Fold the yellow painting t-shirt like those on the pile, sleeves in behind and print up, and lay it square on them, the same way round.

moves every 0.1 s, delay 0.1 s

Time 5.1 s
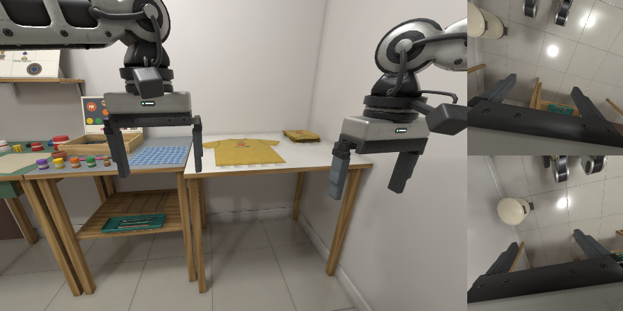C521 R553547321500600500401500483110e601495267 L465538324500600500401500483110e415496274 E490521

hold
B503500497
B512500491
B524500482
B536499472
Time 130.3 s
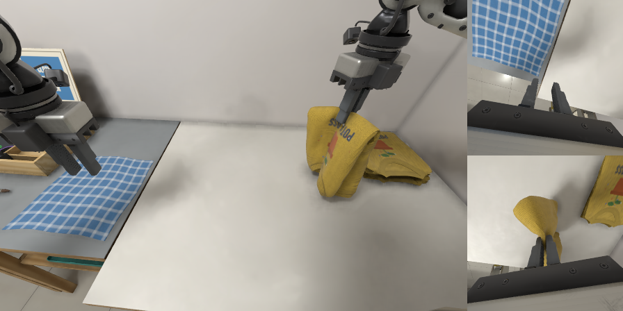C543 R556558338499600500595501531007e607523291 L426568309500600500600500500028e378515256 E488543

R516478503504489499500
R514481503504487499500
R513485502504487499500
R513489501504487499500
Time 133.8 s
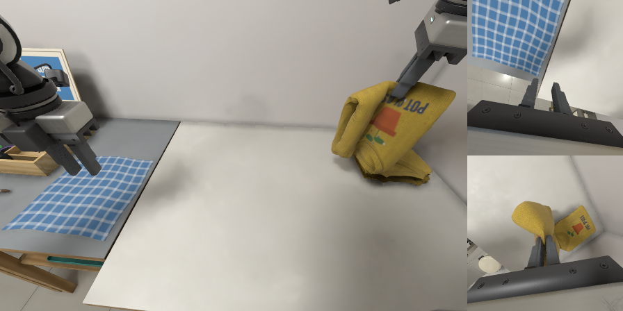C543 R575543338501599517547485587007e614524280 L426568309500600500600500500028e378515256 E488543

Re503492495 L500489500e500488500
Re503491495 L500486500e500485500
Re504489495 L500483500e500483500
R500500500e504488494 L500482500e500482500
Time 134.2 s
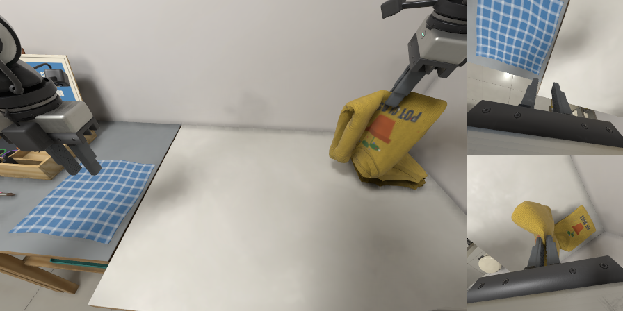C543 R575548338501599517547485587007e615526279 L426568309500600500600500500028e378516256 E488543

Re503487494 L500483500e500482500
Re503488495 L500484500e500484500
R500499500e503490496 L500486500e500486500
Re502493497 L500490500e500490500
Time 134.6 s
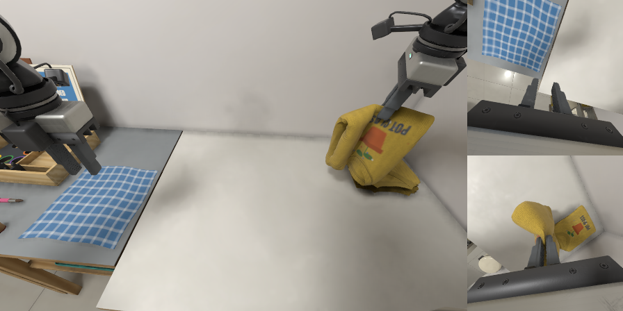C543 R575556338501599517547485587007e617528277 L426568309500600500600500500028e378516256 E488543

L500495500e500494500
hold
hold
hold
hold
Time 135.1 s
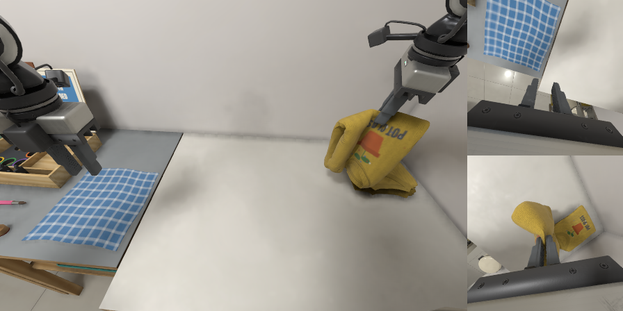C543 R575558338501599517547485587007e617528276 L426568309500600500600500500028e378515256 E488543

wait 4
R503500499500498500500
R506500498
R510499497499497500500
R512499497499496500500
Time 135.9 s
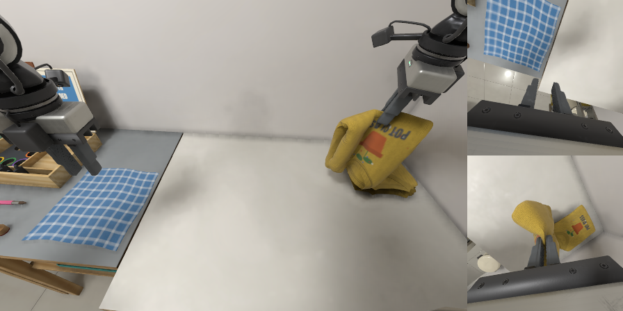C543 R577558338501599516545485588007e618528275 L426568309500600500600500500028e378515256 E488543

R515499496499495499500
R519500495499494499500
R523500494499492499500
R526500493498492499500
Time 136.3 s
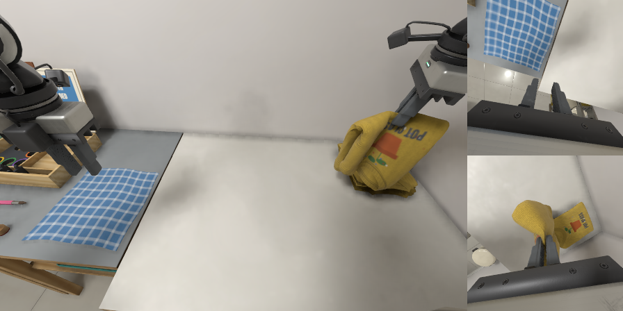C543 R584558336500599515538486592007e619530272 L426568309500600500600500500028e378515256 E488543

R526500493498492499500
R526500493498491499500
R527500493498491498500
R527500494497492498500
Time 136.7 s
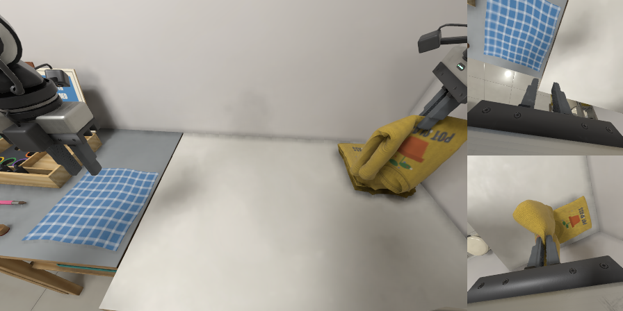C543 R596558333500599512526488596007e621532266 L426568309500600500600500500028e378515256 E488543

R527501494497492499500
R526502495498491499500
R524503495498492499500
R520503496498493499500
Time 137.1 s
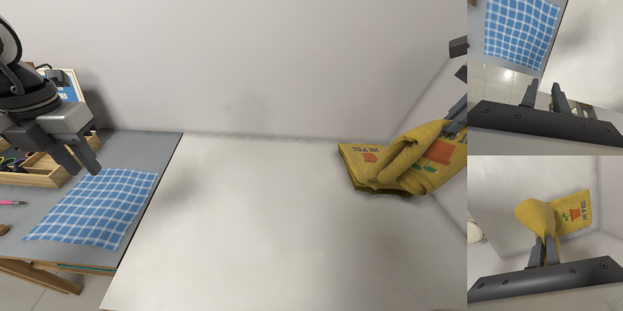C543 R607558331500600508513492599007e622534263 L426568309500600500600500500028e378515256 E488543

R517503496498495500500
R514503497499496500500
R510503498499496500500
R507502499499497499500
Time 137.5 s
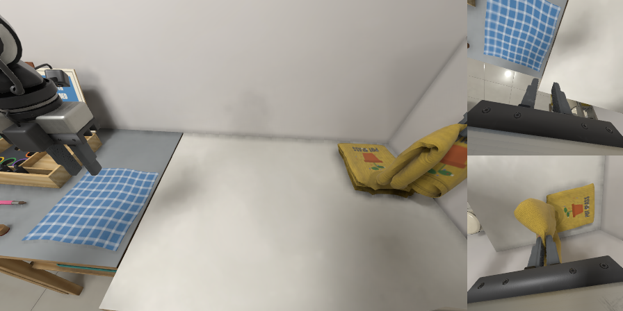C543 R614560329500600506506494600007e623534261 L426568309500600500600500500028e378515256 E488543

hold
R501500500
hold
hold
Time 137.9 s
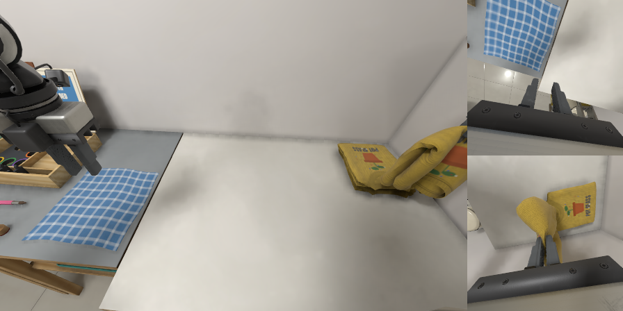C543 R616560329500600505504495600006e623534260 L426568309500600500600500500028e378515256 E488543

hold
hold
hold
hold
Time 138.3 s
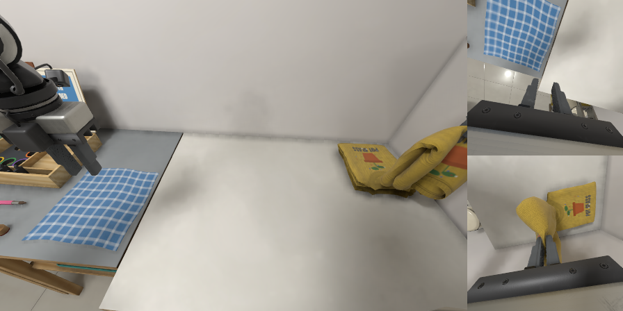C543 R616560329500600505505495600006e623534260 L426568309500600500600500500028e378515256 E488543

hold
hold
hold
hold
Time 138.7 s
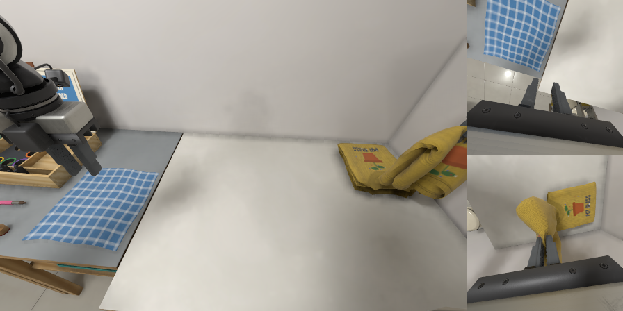C543 R616560329500600505504495600006e623534260 L426568309500600500600500500028e378515256 E488543

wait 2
R499500498
R497500495
R495500491
R494501490
R494505491499500501500
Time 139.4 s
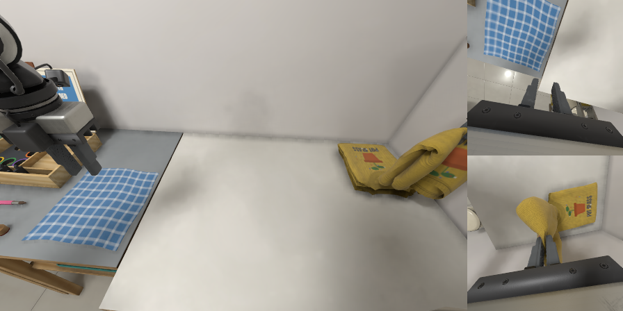C543 R614560327500600505504495600006e623535259 L426568309500600500600500500028e378515256 E488543

R494509495497499501500
R497513502
R499513509497500500500
R501510514
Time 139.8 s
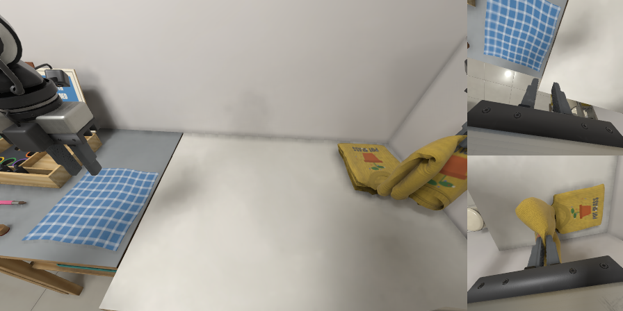C543 R612564325500600503504497600006e623536257 L426568309500600500600500500028e378515256 E488543

R501507517
R501506519499500500500
R501507518
R501507518
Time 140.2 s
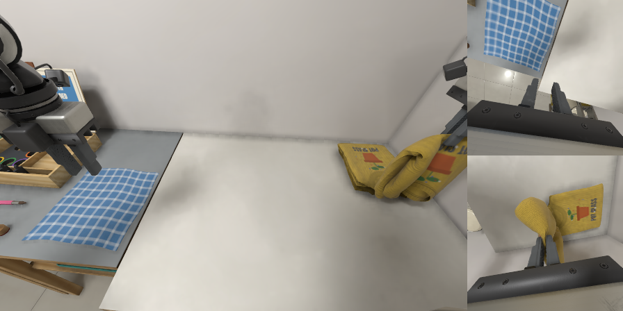C543 R613568332499600500505500600006e622534263 L426568309500600500600500500028e378515256 E488543

R502507518
R502507518
R501508518
R501508518
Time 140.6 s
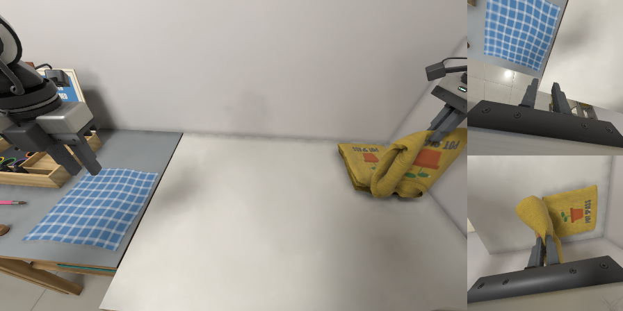C543 R613570339499600500505500600006e620532270 L426568309500600500600500500028e378515256 E488543

R502508517
R502509517
R502509517e492494514
R501509517e493495514
